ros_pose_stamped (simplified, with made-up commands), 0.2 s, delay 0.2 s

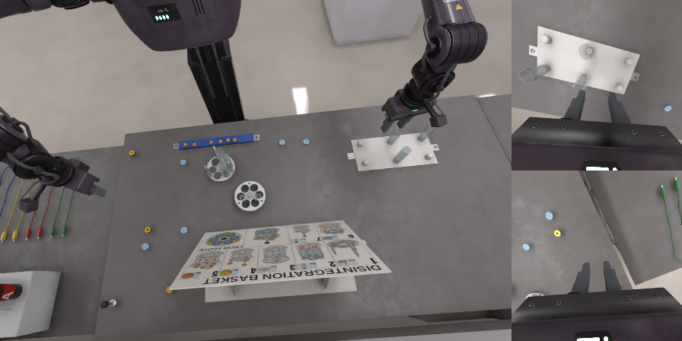R 420 -337 157, 0 0 -100, -44 -90 0, 23. L 353 529 116, 0 -1 -100, 9 -100 1, 40. Base. Camera 716 123 790, -40 -2 -92, 14 99 -9
right_pose: {position: {x: 0.4204, y: -0.3373, z: 0.1572}, orientation: {x: -0.974, y: 0.227, z: 0.000, w: 0.000}}
right_gripper: {position: 0.0226}
left_pose: {position: {x: 0.3526, y: 0.5290, z: 0.1163}, orientation: {x: 0.999, y: 0.046, z: -0.001, w: 0.003}}
left_gripper: {position: 0.0398}
base: {forward: 0.0000, left: 0.0000, turn_left: 0.000}

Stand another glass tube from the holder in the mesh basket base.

right_pose: {position: {x: 0.4208, y: -0.3372, z: 0.1571}, orientation: {x: -0.974, y: 0.227, z: 0.001, w: 0.000}}
left_pose: {position: {x: 0.3519, y: 0.5640, z: 0.1146}, orientation: {x: 0.997, y: 0.074, z: -0.001, w: 0.002}}
base: {forward: -0.0001, left: 0.0000, turn_left: 0.000}
